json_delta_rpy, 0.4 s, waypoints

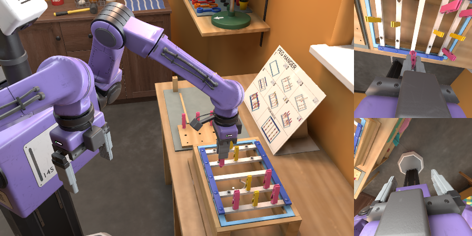R 346 -97 424, 0 0 -100, 0 -100 0, 94. L 485 280 225, -1 1 -100, 62 -78 -1, 13. Base. Camera 752 -411 910, -42 68 -60, 86 51 -2

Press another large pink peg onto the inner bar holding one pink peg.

{"right": {"position": {"x": -0.1, "y": 0.3, "z": 0.0}}, "left": {"position": {"x": 48.8, "y": -43.7, "z": -29.9}, "rotation": {"roll": -0.5, "pitch": -0.5, "yaw": 0.1}, "grip": 0.00}}
